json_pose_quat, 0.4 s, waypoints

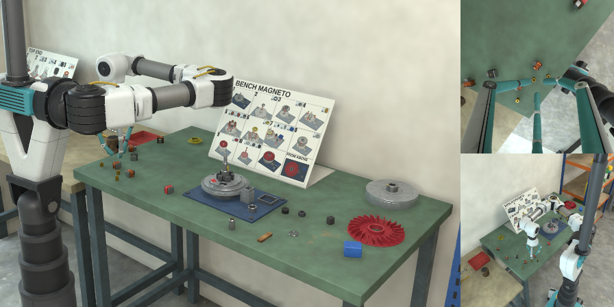R 345 -5 84, 0 0 -100, -100 8 0, 31, tips 0 -23 198, 19 10 198, -19 11 198. Base. Camera -922 -1222 791, 79 49 -38, 53 -85 1
{"arm": {"position": [0.345, -0.005, 0.084], "rotation": [0.001, -0.677, 0.736, -0.001], "gripper": 0.031, "thumb": [0.000, -0.023, 0.198], "index": [0.019, 0.010, 0.198], "middle": [-0.019, 0.011, 0.198]}, "base": [0.000, 0.000, 0.000]}

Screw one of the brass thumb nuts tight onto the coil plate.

{"arm": {"position": [0.318, -0.020, 0.047], "rotation": [-0.002, -0.917, 0.398, 0.000], "gripper": 0.016, "thumb": [0.000, -0.013, 0.196], "index": [0.006, 0.003, 0.195], "middle": [-0.006, 0.004, 0.195]}}
